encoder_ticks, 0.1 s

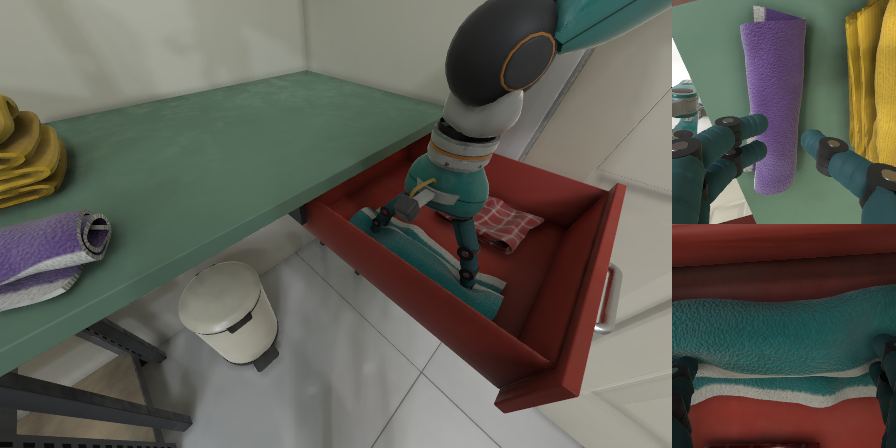R joints 82 62 -104 117 71 -57 53, 354 -212 774, 0 0 -100, 90 43 0, 126, tips 0 -75 146, 12 74 147, -12 74 147. L joints 119 89 -112 127 99 -68 -115, 374 297 998, 10 2 -100, 98 15 10, 25, tips 0 22 145, 12 -20 146, -12 -20 147. Torso joints 482. Base. Head -18 45. Camera 185 -25 1040, 67 -22 -71, -31 -95 0
2984,2748,868,3381,2861,1396,2652,126,0,-75,146,12,74,147,-12,74,147,3402,3065,772,3493,3169,1271,734,25,0,22,145,12,-20,146,-12,-20,147,482,0,0,2048,1842,2560

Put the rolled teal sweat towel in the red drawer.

2982,2760,866,3375,2866,1402,2633,126,0,-75,146,12,74,147,-12,74,147,3403,3065,773,3494,3169,1271,735,24,0,21,145,12,-20,146,-12,-21,146,482,0,0,2048,1842,2560
